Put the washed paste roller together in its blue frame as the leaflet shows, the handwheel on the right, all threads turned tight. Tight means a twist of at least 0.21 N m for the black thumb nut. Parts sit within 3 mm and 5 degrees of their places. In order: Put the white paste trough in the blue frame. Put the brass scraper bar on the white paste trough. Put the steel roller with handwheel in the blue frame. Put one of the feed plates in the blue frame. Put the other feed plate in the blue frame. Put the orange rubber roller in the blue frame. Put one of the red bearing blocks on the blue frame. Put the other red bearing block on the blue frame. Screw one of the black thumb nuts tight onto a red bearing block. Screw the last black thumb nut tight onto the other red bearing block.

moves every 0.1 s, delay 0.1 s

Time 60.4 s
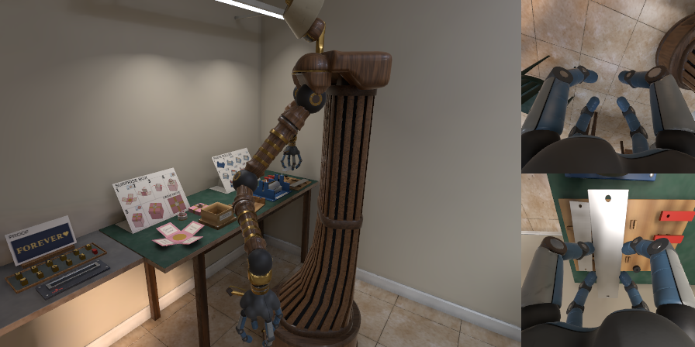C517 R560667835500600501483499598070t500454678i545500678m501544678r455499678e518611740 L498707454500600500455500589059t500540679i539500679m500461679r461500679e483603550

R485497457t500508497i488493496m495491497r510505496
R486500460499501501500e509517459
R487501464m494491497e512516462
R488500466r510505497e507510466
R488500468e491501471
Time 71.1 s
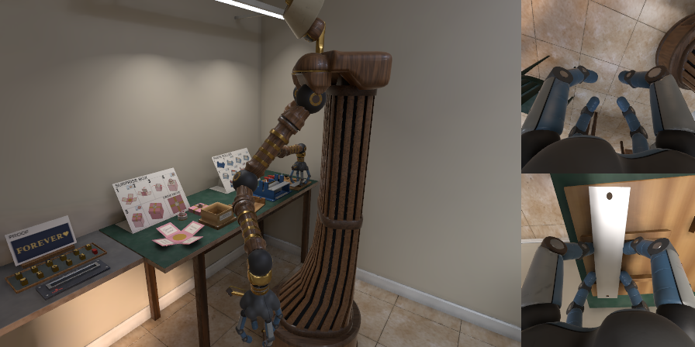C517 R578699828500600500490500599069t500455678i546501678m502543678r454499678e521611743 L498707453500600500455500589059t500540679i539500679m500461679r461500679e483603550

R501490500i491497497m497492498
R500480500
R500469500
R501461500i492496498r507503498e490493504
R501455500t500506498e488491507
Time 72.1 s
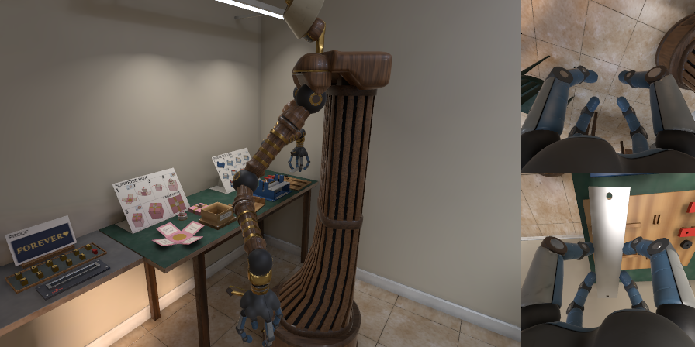C517 R574667826500600501490499600069t500455678i546501678m502543678r454499678e512606743 L499707454500600500455500589059t500540679i539500679m500461679r461500679e483603550

R456496479497499498500e477501469
R456499479497499498500i492495497m496492497r507504498e478500467
R456500479497499498500e480498468
R456500479497499498500e480497469
R456500480497500498500t500507497i491495497m496491497r508504497
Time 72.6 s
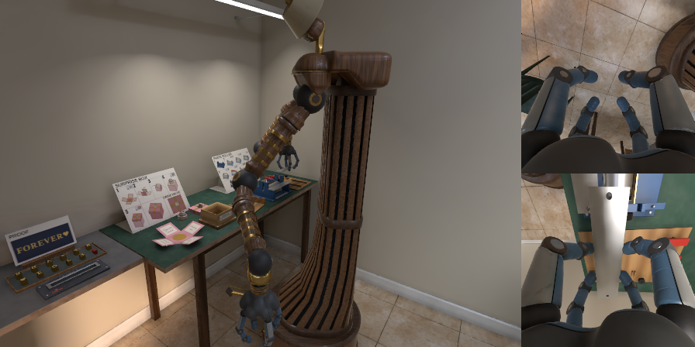C517 R550664815505600497488503599069t500455678i546500678m502543678r454499678e500606725 L498707453500600500455500589059t500540679i539500679m500461679r461500679e483603550

R455500480497499498500t500508497i490494497r509504497
R455500480i489494497m496490497r510504497
R455499480498499499500t500508497m496489496
R456499480497500498500r510504497e483490475
R458501480497500498500t500509497i488494496e484489477
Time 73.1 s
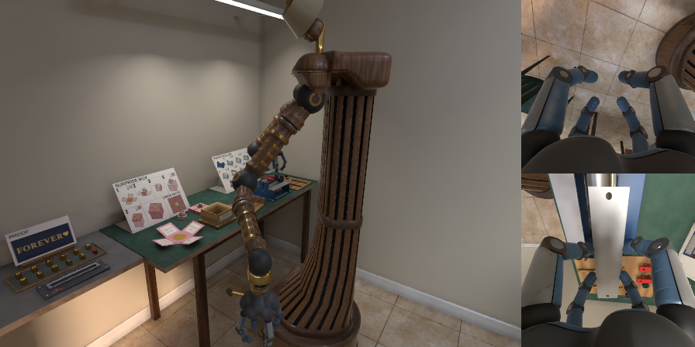C517 R525664803509599494487507599069t500455678i546500678m502543678r454499678e491604708 L498707453500600500455500589059t500540679i539500679m500461679r461500679e483603550

R460506482497499498500m495489497e488492479
R467513485e493495483
R479521491e498499489
R491526496
R499524499
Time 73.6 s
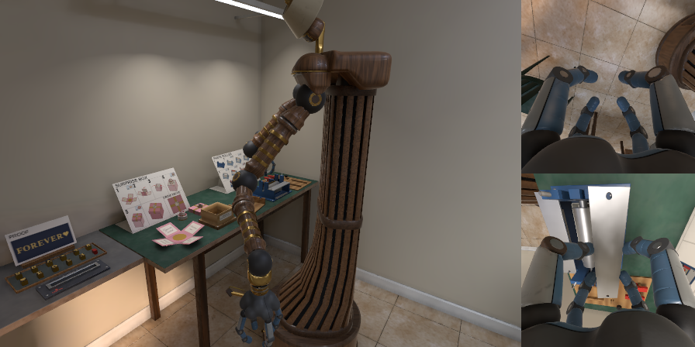C517 R505670794513599491487511599068t500455678i546500678m502543678r454499678e486601698 L498707453500600500455500589059t500540679i539500679m500461679r461500679e483603550

R501516501
R501507500
R501501500
hold
hold
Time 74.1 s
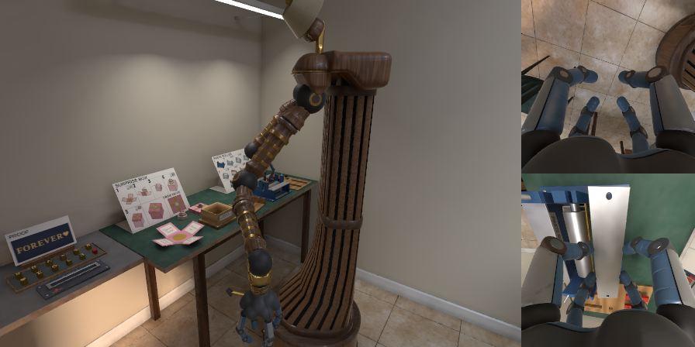C517 R505678794512599491487511599068t500455678i546500678m502543678r454499678e488603697 L498707453500600500455500589059t500540679i539500679m500461679r461500679e483603550

R504506499500499500500i488493496
R506512498
R505512499500499501500
R503510499
R502509499
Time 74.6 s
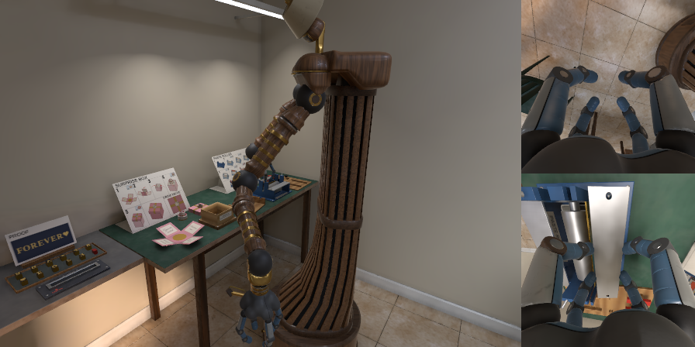C517 R506682793512599491486511598068t500455678i546500678m502543678r454499678e490604697 L498707453500600500455500589059t500540679i539500679m500461679r461500679e483603550

R501507500
R501504501
hold
hold
Rt500504499i494496498m497494498r505503499
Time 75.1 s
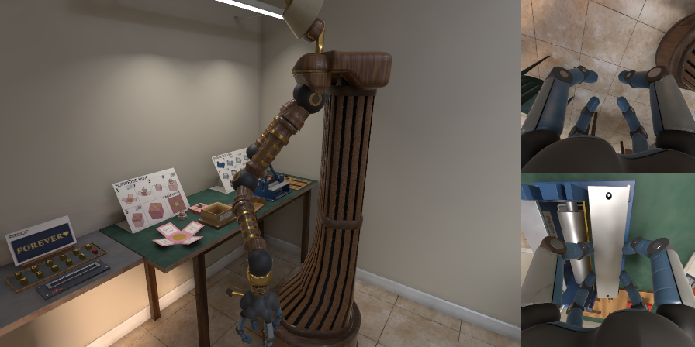C517 R506684793512599491485511598068t500455678i546500678m502543678r455499677e491605697 L498707453500600500455500589059t500540679i539500679m500461679r461500679e483603550

Rt500499500i499500500m500499500r501500500
Ri501500500m500501500r499500500
Rt500498500i501500500m500502500r498500500
Rt500498500i502499500m499502500r497501500
Rt500497500i502499499m499503499r496501500
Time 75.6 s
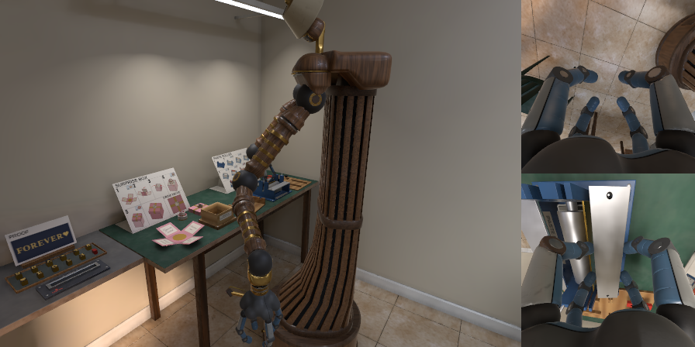C517 R506685793512599491485511598072t500454678i548501679m503545678r454498677e491605697 L498707453500600500455500589059t500540679i539500679m500461679r461500679e483603550

Rt500493501i505499500m498508500r492502501
Rt500491502i506499500m498509501r491502502
Rt500491502i504500501m498506501r490502502
Rt500492501r491502502
Rt500494501r492501502
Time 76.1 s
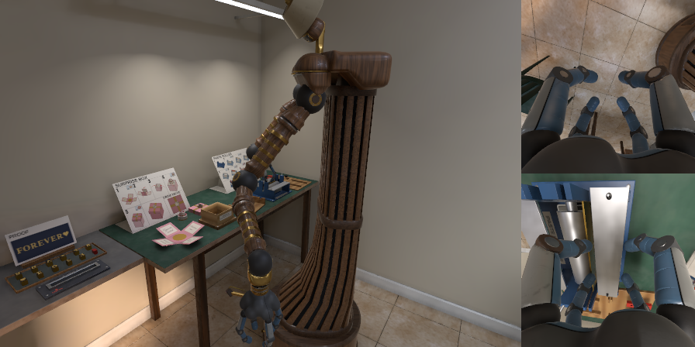C517 R506684793512599491485511598087t500447678i553500678m501553679r448500678e491605697 L498707453500600500455500589059t500540679i539500679m500461679r461500679e483603550

Rt500499501r496500502
Rt500505499i495500499m500495499r502500500
Rt500510498i489500498m500489498r509500499
Rt500512497i485500496m500485496r514500497
R501497500t500508499i491500498m500492498r509499499
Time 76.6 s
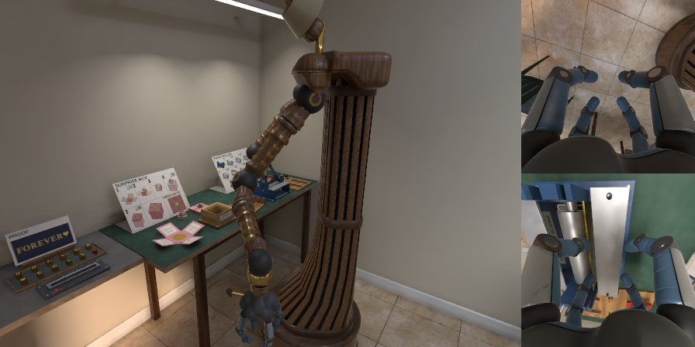C517 R507684793512599491485511598084t500446679i550500678m500549678r449501678e491605697 L498707453500600500455500589059t500540679i539500679m500461679r461500679e483603550

R500487500i495499499m499496499r504500500
R501474500t500497501i509498502m499510502r488500503e491492500
R502465500i512498502m499513502e489490500
R501475501i510500502m500510502r491500502e493494501
Ri503500500m500503500r497500500e497498501
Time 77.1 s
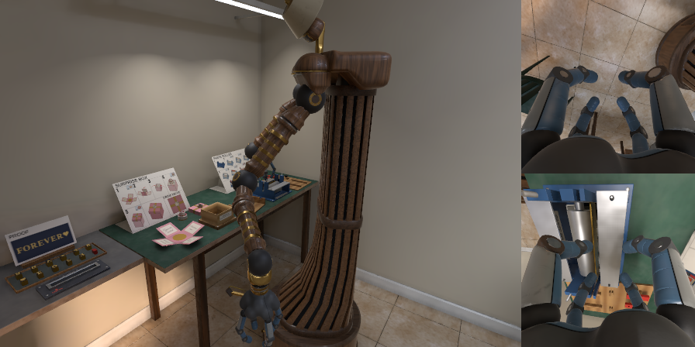C517 R506675793511599491485510598084t500448679i551500679m500551678r449500679e488603696 L498707453500600500455500589059t500540679i539500679m500461679r461500679e483603550

Rm500499500
R501500501500500500500t500502500i498500500r502500500
R501493501t500506500i495500500m500494500r505500500
R501484500i495500500m500495500
R499476496t500505500i494500500r505500500
